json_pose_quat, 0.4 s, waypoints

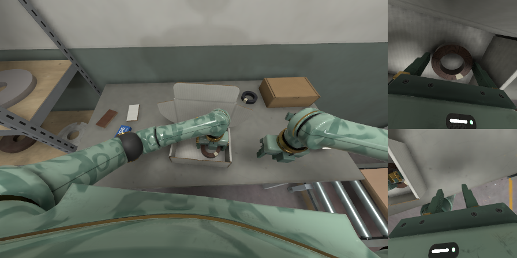R 319 -241 129, 6 -1 -100, -1 -100 1, 44. L 377 -46 22, 0 -1 -100, 1 -100 1, 101. Base. Head 6 59. Camera 131 7 585, 51 5 -86, 10 -99 0
{"right": {"position": [0.319, -0.241, 0.129], "rotation": [0.003, 1.000, -0.005, 0.028], "gripper": 0.044}, "left": {"position": [0.377, -0.046, 0.022], "rotation": [0.005, 1.000, 0.005, 0.001], "gripper": 0.101}, "base": [0.000, 0.000, 0.000], "head": [0.101, 1.030]}

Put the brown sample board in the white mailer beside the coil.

{"left": {"position": [0.376, -0.045, 0.045], "rotation": [0.006, 1.000, 0.005, 0.001]}, "head": [0.104, 1.028]}
